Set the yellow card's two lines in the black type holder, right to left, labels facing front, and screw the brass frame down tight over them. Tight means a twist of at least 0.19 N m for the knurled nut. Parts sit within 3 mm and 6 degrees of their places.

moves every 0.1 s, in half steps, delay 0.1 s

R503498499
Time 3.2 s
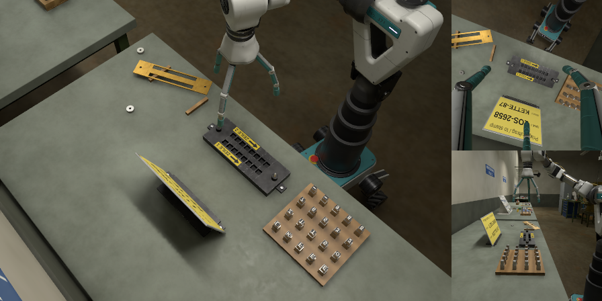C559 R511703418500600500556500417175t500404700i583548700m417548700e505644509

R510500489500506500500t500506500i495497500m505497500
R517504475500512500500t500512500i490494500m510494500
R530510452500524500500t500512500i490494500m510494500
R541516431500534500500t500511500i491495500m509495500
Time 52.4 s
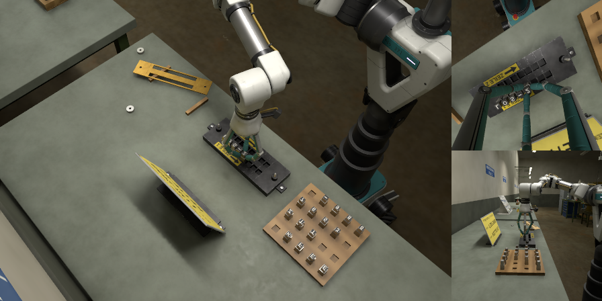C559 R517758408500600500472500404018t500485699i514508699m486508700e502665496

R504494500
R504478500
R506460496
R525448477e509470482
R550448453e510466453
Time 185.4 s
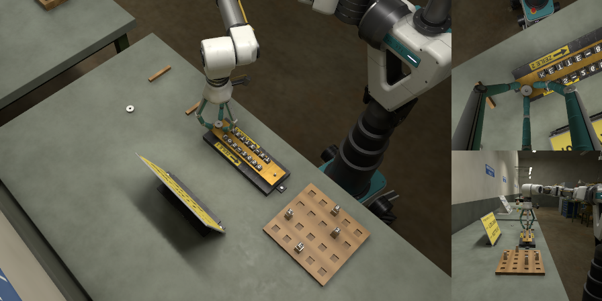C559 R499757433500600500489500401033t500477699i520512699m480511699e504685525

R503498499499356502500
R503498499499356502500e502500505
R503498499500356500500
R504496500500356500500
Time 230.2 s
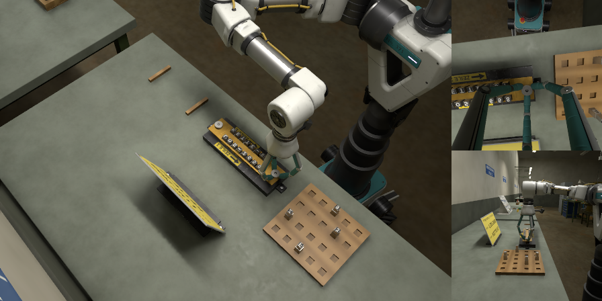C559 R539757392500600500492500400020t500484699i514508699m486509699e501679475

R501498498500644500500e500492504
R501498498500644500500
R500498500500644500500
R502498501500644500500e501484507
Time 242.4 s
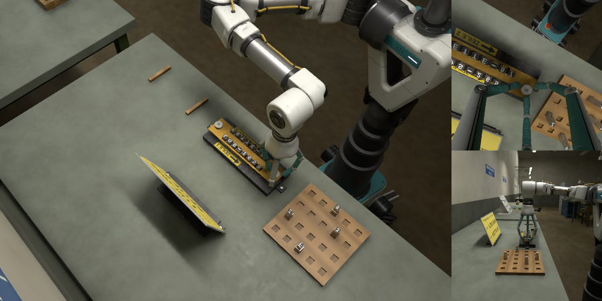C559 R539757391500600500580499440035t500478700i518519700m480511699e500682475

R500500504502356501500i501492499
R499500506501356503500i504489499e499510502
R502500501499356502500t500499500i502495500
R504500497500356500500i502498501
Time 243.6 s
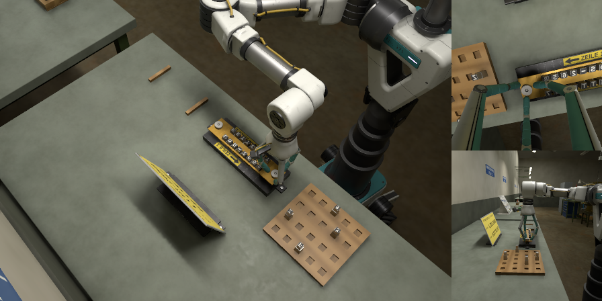C559 R539757392500600500491500600032t500477699i519512699m481511699e500686475

Ri500499500
Rm500501500
hold
Rt500503500i498498500m503498500
Rt500505500i497498500
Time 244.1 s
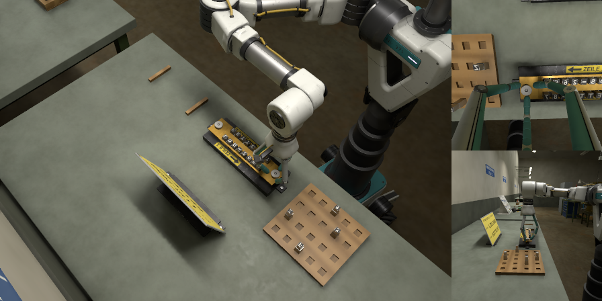C559 R539757392500600500479500598031t500478699i519511699m482511699e500686475

Ri497498500m503497500
Rt500499500i497498500m503497500
Ri497498500m499500500
Ri497498500
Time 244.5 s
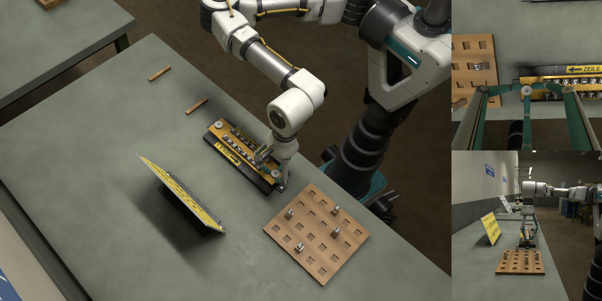C559 R539757392500600500479500598024t500481700i516509699m484509699e500686475

Rt500501500i500501500m500500501
Rt500505499i496498499m506497499
Rt500509497i490495496m511494496
Rt500511497i487492495m514492495
R503498499499512502500
R503498499499552502500
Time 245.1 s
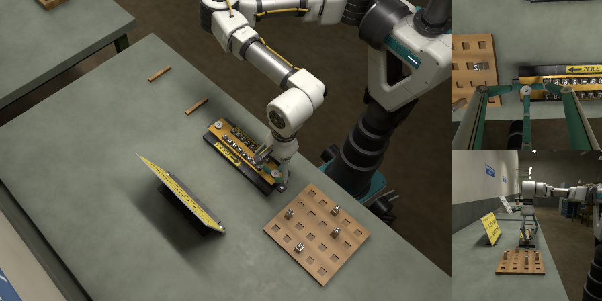C559 R539757392500600500479500598021t500482699i514508699m485508699e500686475

R503498499500596500500e500494504
R503498499500628500500i487494496
R501498498500640500500
R501498498500642500500
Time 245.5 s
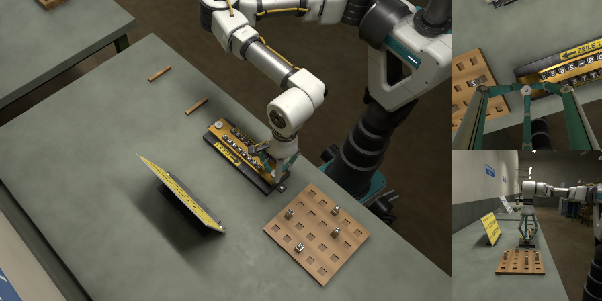C559 R539757392500600500530500595020t500483699i514507699m487509699e500685475

R501498498500644500500t500508497m511490495e500492504
R503498499500644500500
R503498499502644501500
R503498499502644501500e500488504
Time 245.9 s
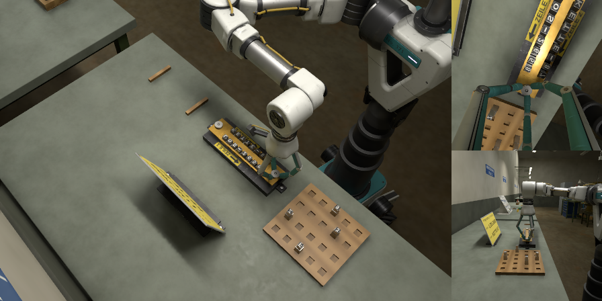C559 R539757392501600500585500553020t500483698i514508699m486509699e500684475

R500498500502644501500
R500498500499644502500i486495496m511491496
R502500501499644502500
R502500501500644500500e500490504
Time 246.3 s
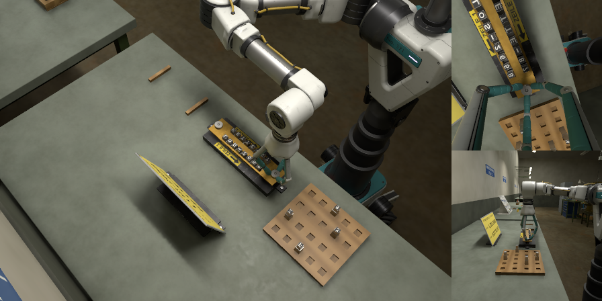C559 R539757392500600500597500474020t500483698i514508699m486509699e500682475

R502500501500644500500
R500500500500644500500
R502500501500644500500
R502500501500644500500e501492503
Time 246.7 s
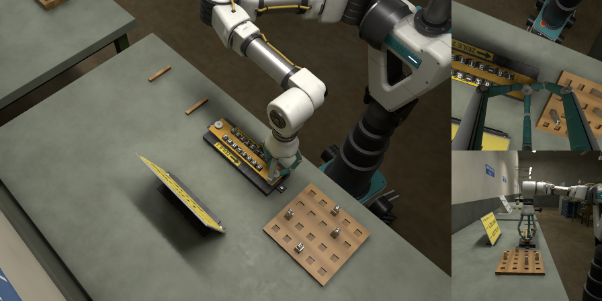C559 R539757392500600500548500412020t500483698i514508699m486509699e500681475

R502500501500644500500
R502500501502642501500
R502498501500642500500t500507498i485496495m511490495e502490501
R502498501500644500500
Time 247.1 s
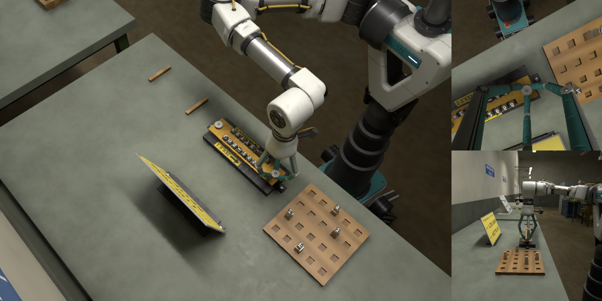C559 R539757392500600500460500409020t500483698i514508699m486509699e501679475

R502498501500644500500
R502498501500644500500e502490501
R502500501500644500500
R502498501500644500500e503486499
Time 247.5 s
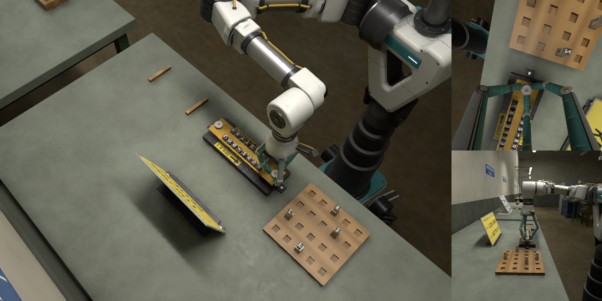C559 R539757392500600500410500457020t500483698i514508699m486508699e501678475

R504498502500630500500
R504498500500590500500
R504498500
hold
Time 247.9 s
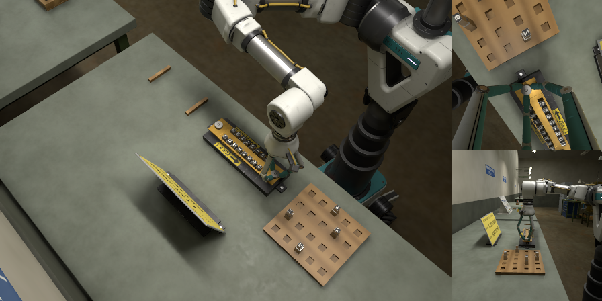C559 R539757392500600500404500529020t500482698i514508699m486508699e501675475

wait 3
Rt500506498i489496496m509494497
Rt500502499i496499499m503498499
Rt500499500i501500500m499500500
Rt500499500i501501500m499500500
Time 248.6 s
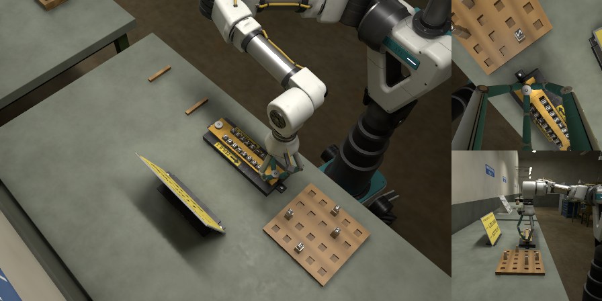C559 R539757392500600500406500535022t500481698i515508699m485509699e501675475

Rt500498500i501501500m498501500
Rt500498500i501501500m498501500
Ri501501500
Rt500501500i501501500
R503500499500494500500t500501500i501501500
R503498499500458500500
R503498499500416500500m499500500
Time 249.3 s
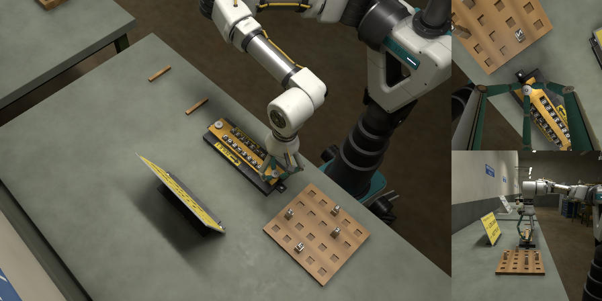C559 R539757392500600500406500533026t500480698i516510699m483510699e501676475

R503498499500382500500
R502500501502368501500t500499500i502501500m498501500e497516501
R503500499500364500500
R503500499500362500500
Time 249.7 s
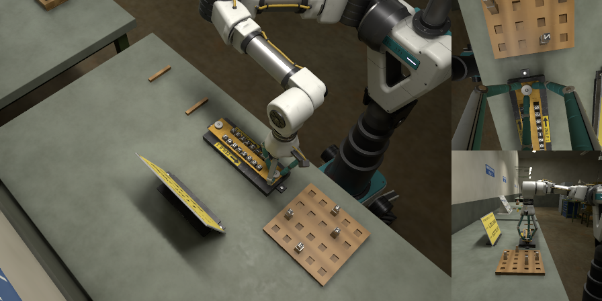C559 R539757392500600500402500481027t500480698i517510699m483510698e501678475

R503498499500362500500e497510505
R502498501500362500500i501500501
R503498499500364500500m499501501
R503500499500364500500t500499501
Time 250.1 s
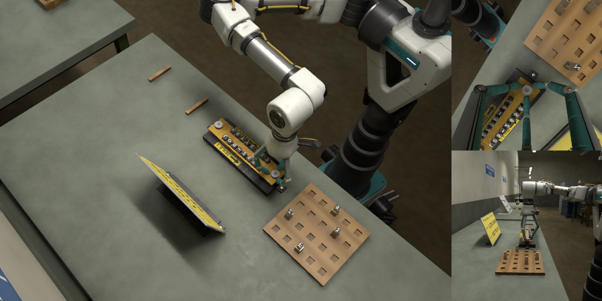C559 R539757392500600500452500412030t500479698i519511699m481510698e500680475

R503500499500364500500e498510504
R503500499499362502500
R503500499499362502500
R503500499500362500500
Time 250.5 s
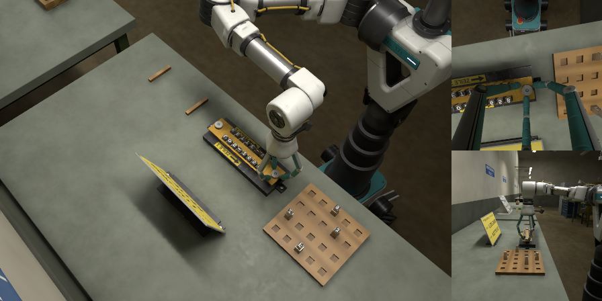C559 R539757392500600500518500402031t500479699i519511699m481510699e500681475

R503500499502364501500
R502500501502364501500e498508504
R501500503499362502500i501493499
R500500504500362500500i502492499
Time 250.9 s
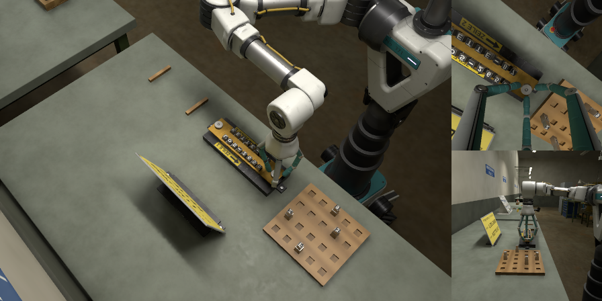C559 R539757391500600500587500450033t500478699i515519699m481511699e500683475

R501500503500362500500i503494500
R503500499500362500500t500499500i501499501
R504500497499362502500i500501501e499508502
R504500497500362500500t500499500
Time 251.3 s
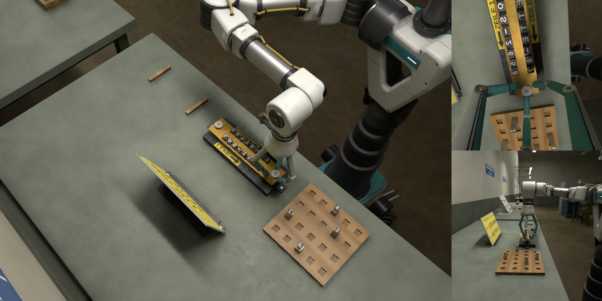C559 R539757392501600500597499526031t500479699i519510699m481511699e500685475

R503500499500364500500
R503500499500364500500i502500500
R503500499500364500500
R503500499499370502500e498506504
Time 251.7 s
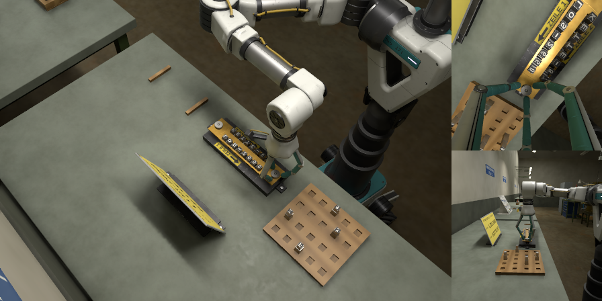C559 R539757392501600500551500586032t500478699i518512699m478509699e500687475

R502500501499406502500m504502499
R502500501499446502500m506504499
Rm507505499
Ri502499501
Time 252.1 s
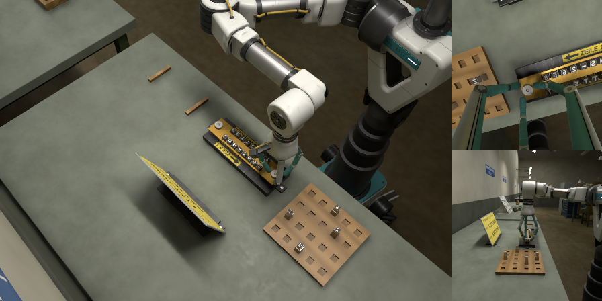C559 R539757391500600499503501600034t500478699i519512699m475504699e500687474

Rm508507500
Ri502498501m509508500
Rt500501500i501498501m510510500
R498500504t500504501i497497501m511507500
Rm510506500
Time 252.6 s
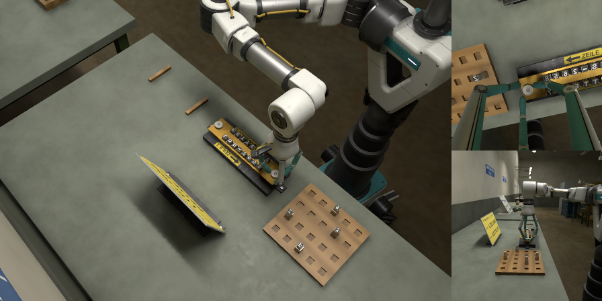C559 R539757391500600499501501600032t500480699i519511699m475503700e500687475

Rt500505500i496497500m511505500
Rt500506500i495497500
Rt500506500i499500500m512505499
Rt500501500m513504499
Rt500500499
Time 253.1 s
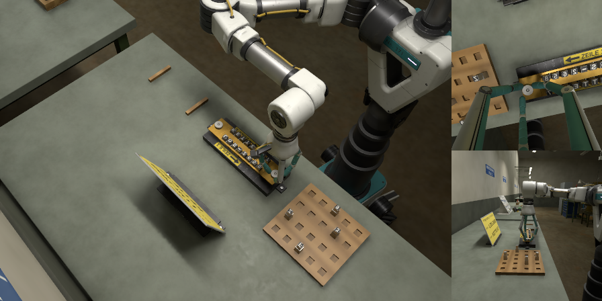C559 R539757391500600499501501600027t500484700i517510700m476501701e500687475

hold
Rm514504499
hold
Rm514504499
Rm515504498
Rm515504498
Rm515504498
Rm515504498
Rm516504498
R498502504502502501500
Rm516504498
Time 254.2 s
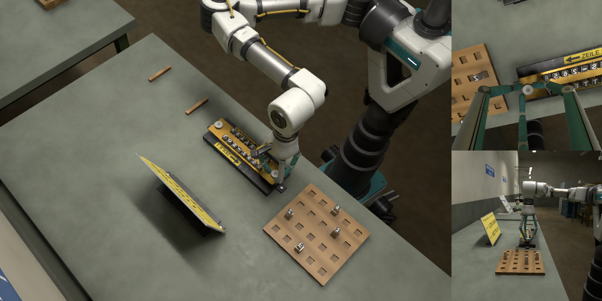C559 R539757391500600499501501600025t500484700i518510700m479499702e500687475

Rm516504498
hold
Rm517504498
hold
Rm517503498
Rt500504499i494498499m517504496
Rt500508497i489494496m521501493
R496502503502506501500t500512496i484491494m526499491
R498500504502542501500
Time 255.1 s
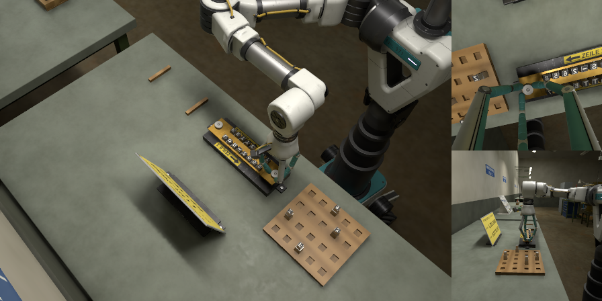C559 R539757391500600500501500600022t500485699i517509699m482496701e500687475

R500500504502588501500i486492495m523504494
R499500506502626501500m520506495
R499500506502642501500e500490504
R499500506502648501500
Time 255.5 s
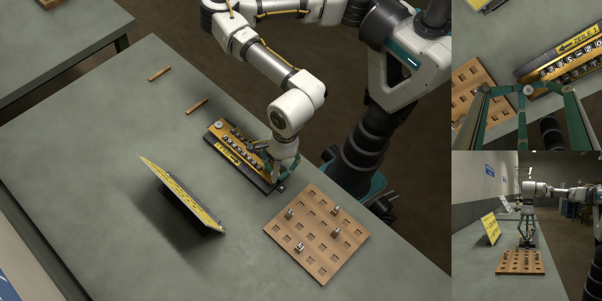C559 R539757391501600500546500589019t500486699i518507699m486496700e500687475

R499500506502648501500m520499494
R502500505502650501500
R502500505502650501500i483496495m520493493e500490500
R504500506502650501500m519490493
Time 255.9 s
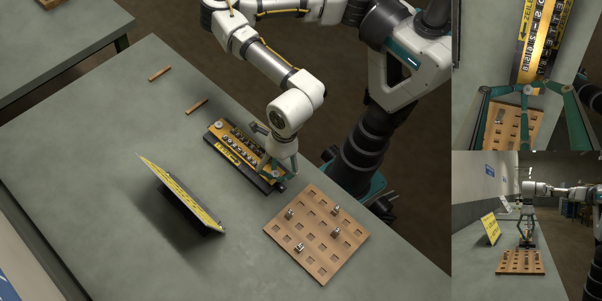C559 R539757391501600499593500537019t500486699i519506699m486502701e500685475

R504500506502650501500i482497495m518485492
R502502505503650499500i483498495e501486503
R503502504503650499500i485500496m517478491
R501500503503650499500t501513496i488501497
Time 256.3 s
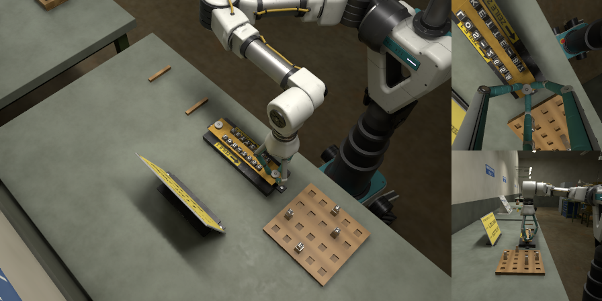C559 R539757391500600499590499456022t500483700i515507699m488513702e500684475

R501500503502650501500
R499500502502652501500t501514496i493500498
R499500502502652501500e501486503
R499500502502652501500
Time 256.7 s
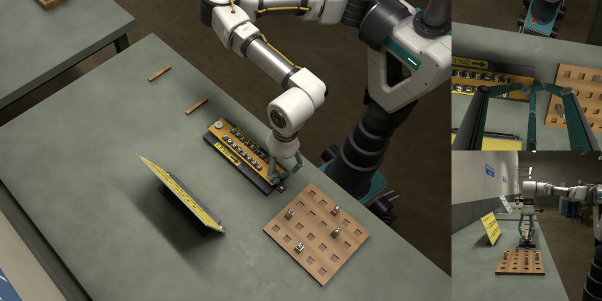C559 R539757392500600499518499402019t500483699i511510698m501515699e500681475

R499500502502646501500t501514496i493497498m501475495
R501500503500608500500
R501500503500562500500
R501500503500526500500
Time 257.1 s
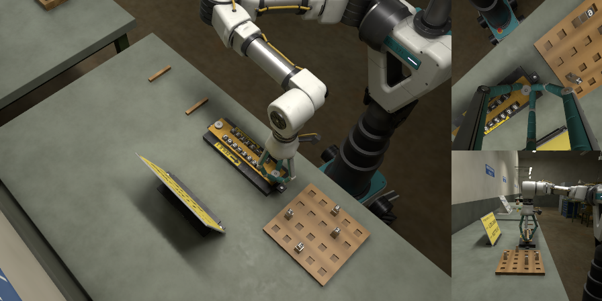C559 R539757392500600500448500415019t500483699i513510699m502515699e501680475

hold
hold
hold
hold
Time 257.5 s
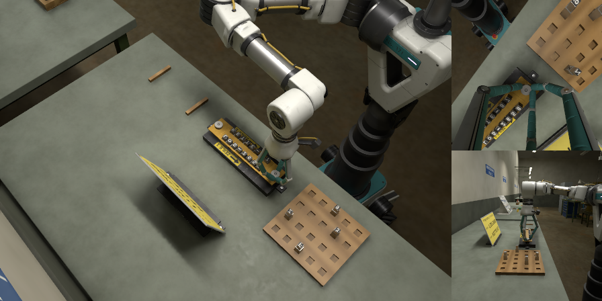C559 R539757392500600500443500418019t500483699i513510699m503514698e501680475

Rt501512496i493497498m502483496
Rt500506499i497499499m501493499
Rt500499500i500501500m499500500
Ri501501500m498500500
Rt500498500i501501500m497499500
Rt500497500i501501500m496499500
